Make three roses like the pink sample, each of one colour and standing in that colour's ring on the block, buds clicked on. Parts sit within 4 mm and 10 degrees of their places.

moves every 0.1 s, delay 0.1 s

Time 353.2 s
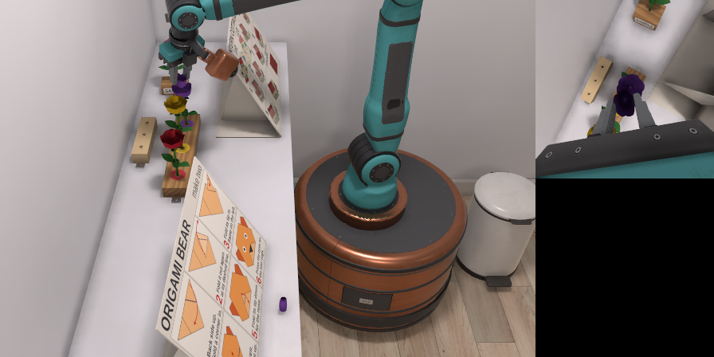C542 R439710584483597519574500567031

R500514512
R501514505
R501513501
R502513500
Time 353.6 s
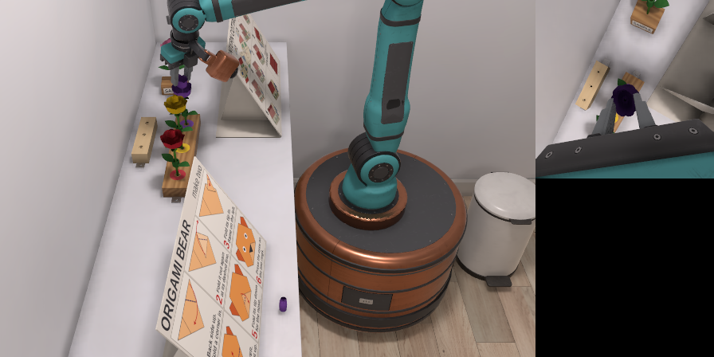C542 R439714589483597519574500567031

R501509500
hold
hold
hold
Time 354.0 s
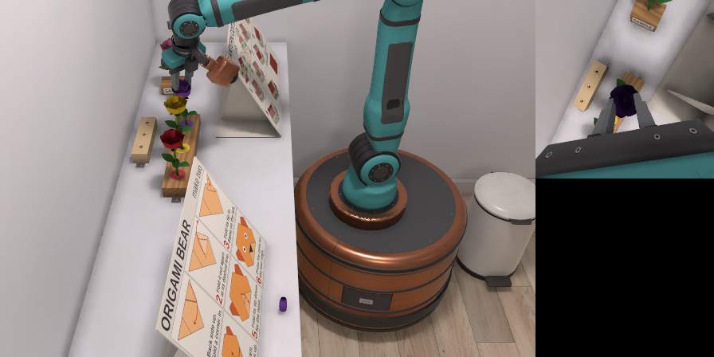C542 R439718589483597519574500567031

R501499500500501500522
hold
hold
hold
R502497500
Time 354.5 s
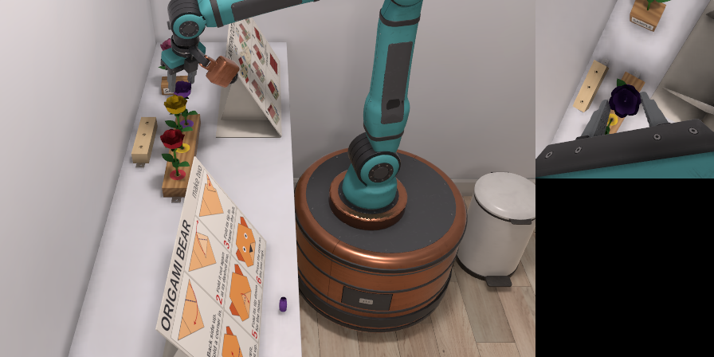C542 R439718589483597519575500566053

R503491499
R505482497500499500497
R514475490500498499500
R525472481499497499497
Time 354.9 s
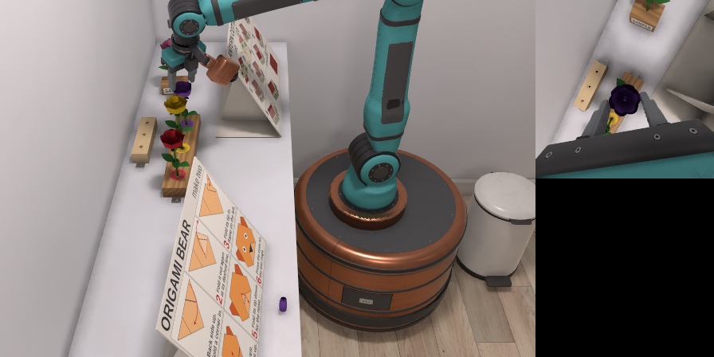C542 R439716588483597519575500566050

R539474470499495499500
R548480460499493500497
R549497452499491500500
R543514446500490500497
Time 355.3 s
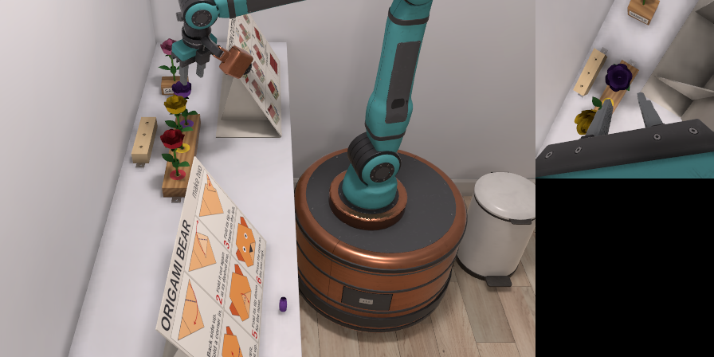C542 R450707580483597518571500570044

R529528440500490500500
R516535434500492500500
R507539431
R503540430500497500500
